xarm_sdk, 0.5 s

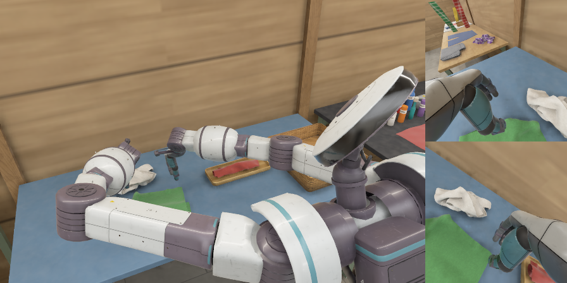R 904 231 907, -14 0 -99, 99 -3 -14, 36, tips 21 30 153, 30 86 155, 6 86 154. L 846 501 963, 29 -20 -94, -19 -97 15, 61, tips 22 -17 153, 30 -98 155, 6 -98 154. Base. Camera -343 499 1898, 78 -29 -55, -38 -92 -4
right.set_servo_cartesian([903.8, 230.5, 906.9, -172.2, 0.5, 88.1])
right.set_gripper_position(256)
right.move_thumb(21.4, 29.9, 153.2)
right.move_index(30.1, 86.0, 154.6)
right.move_middle(6.1, 86.3, 154.3)
left.set_servo_cartesian([846.4, 500.6, 962.7, 170.7, -18.6, -7.9])
left.set_gripper_position(432)
left.move_thumb(21.5, -17.2, 153.0)
left.move_index(30.0, -98.3, 154.7)
left.move_middle(6.0, -98.0, 154.5)
base.move(0.0, 0.0, 0.0)

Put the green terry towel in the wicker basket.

right.set_servo_cartesian([889.7, 233.8, 919.1, -175.3, 0.5, 86.0])
right.set_gripper_position(258)
right.move_thumb(21.5, 29.7, 153.5)
right.move_index(30.0, 86.2, 154.5)
right.move_middle(5.9, 86.9, 154.5)
left.set_servo_cartesian([840.4, 499.8, 962.1, 178.6, -16.0, -27.6])
left.move_thumb(21.3, -16.5, 152.9)
left.move_middle(5.7, -97.5, 155.1)
base.move(0.1, 0.0, 0.0)
